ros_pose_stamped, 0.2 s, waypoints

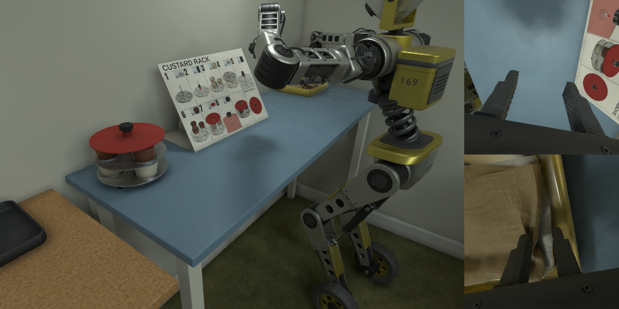R 595 -380 48, -2 15 -99, 15 -98 -15, 26. L 287 302 201, 5 -13 -99, 100 -8 6, 55. Base. Camera -398 1077 463, 66 -59 -46, -66 -75 0
right_pose: {position: {x: 0.5949, y: -0.3804, z: 0.0476}, orientation: {x: -0.995, y: -0.073, z: 0.006, w: 0.074}}
right_gripper: {position: 0.0255}
left_pose: {position: {x: 0.2871, y: 0.3016, z: 0.2007}, orientation: {x: 0.733, y: 0.676, z: -0.028, w: 0.064}}
left_gripper: {position: 0.0546}
base: {forward: 0.0000, left: 0.0000, turn_left: 0.000}

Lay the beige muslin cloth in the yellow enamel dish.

right_pose: {position: {x: 0.5925, y: -0.3751, z: 0.0667}, orientation: {x: -0.996, y: -0.073, z: 0.006, w: 0.055}}
right_gripper: {position: 0.0355}
base: {forward: -0.0002, left: 0.0000, turn_left: 0.000}
